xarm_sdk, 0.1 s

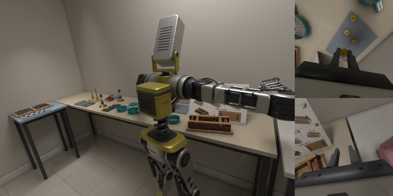R 439 -396 219, 70 12 -70, 18 -98 0, 29. L 463 304 157, 1 1 -100, 80 60 2, 22. Base. Camera -583 -589 592, 59 74 -31, 75 -65 -11
right.set_servo_cartesian([439.3, -396.2, 218.8, 179.8, -45.3, 10.4])
right.set_gripper_position(222)
left.set_servo_cartesian([463.4, 304.0, 156.8, 179.1, 0.1, 127.0])
left.set_gripper_position(172)
base.move(0.0, 0.0, 0.0)

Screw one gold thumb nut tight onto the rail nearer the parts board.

right.set_servo_cartesian([439.2, -396.2, 218.4, 179.8, -45.3, 10.4])
left.set_servo_cartesian([430.5, 273.4, 185.3, 179.8, 0.4, 142.7])
left.set_gripper_position(6)
base.move(-0.1, 0.0, 0.0)
